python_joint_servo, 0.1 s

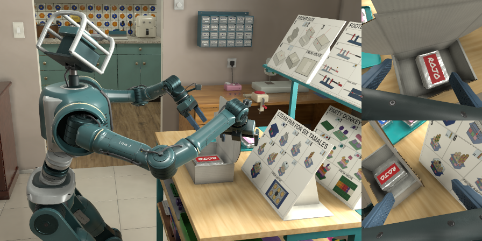R joints 76 39 -48 72 -88 82 -34, 618 -205 212, 31 59 -74, 87 -48 -2, 110. L joints 77 33 -62 107 -120 84 38, 542 69 192, 56 -29 -78, -48 -88 -2, 110. Torso joints 363. Base. Camera 102 -1528 739, 20 93 -31, 98 -21 2
right.servo_j([1.319, 0.689, -0.831, 1.252, -1.528, 1.440, -0.588])
right.gripper.move(0.110)
left.servo_j([1.343, 0.575, -1.074, 1.871, -2.099, 1.459, 0.656])
left.gripper.move(0.110)
torso.move(0.363)
base.move(0.000, 0.000, 0.000)

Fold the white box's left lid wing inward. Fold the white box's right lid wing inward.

right.servo_j([1.381, 0.606, -0.821, 1.066, -1.446, 1.551, -0.838])
left.servo_j([1.379, 0.686, -0.952, 1.774, -1.771, 1.423, 0.215])
